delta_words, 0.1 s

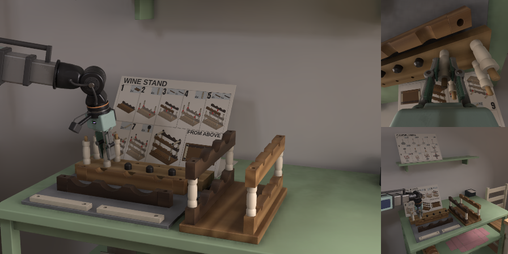R -242 457 1577, 13 98 16, -78 0 63, 20. Camera 1336, 0 23 97, 100 -1 0

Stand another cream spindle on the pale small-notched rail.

R right 1 up 14 close 20
